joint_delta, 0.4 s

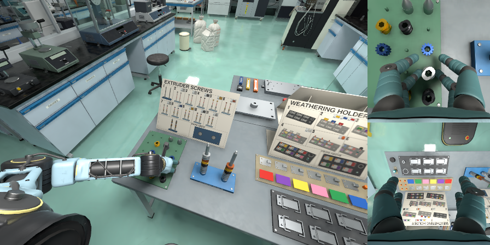R joints 16 112 2 107 -63 101 107, 359 -427 432, 0 0 -100, 0 100 0, 112, tips 19 -66 131, 19 66 131, -19 66 131, -19 -66 131. L joints 26 56 -68 116 14 -61 160, 443 211 39, 53 0 -85, -1 -100 0, 37, tips 19 26 131, 19 -27 131, -19 -21 133, -19 20 133. Torso joints 774. Base. Head 19 46. Camera 128 25 687, 66 23 -72, 32 -95 0

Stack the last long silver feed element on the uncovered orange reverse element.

R501500499500500500500500 L507509508523515483495501t500500500i500500500m500510498r500486496 B500500500
